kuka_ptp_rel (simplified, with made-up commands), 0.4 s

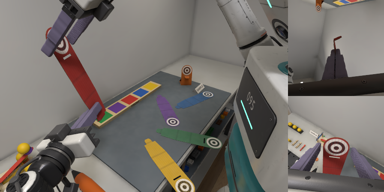R joints 144 12 -114 79 -76 70 63, 589 -41 1282, 70 0 -71, 0 -100 0, 85. L joints 87 39 -100 84 11 46 94, 523 -33 1102, 0 -100 0, 93 0 -38, 0. Torso joints 363. Base. Camera 289 351 1412, 20 -82 -53, -97 -23 -1

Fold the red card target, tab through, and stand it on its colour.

R: PTP_REL {A1 -0.92, A2 -0.44, A3 -0.56, A4 -0.41, A5 -0.89, A6 -0.87, A7 0.25}
R: GRIP(61.2)
L: GRIP(0.5)
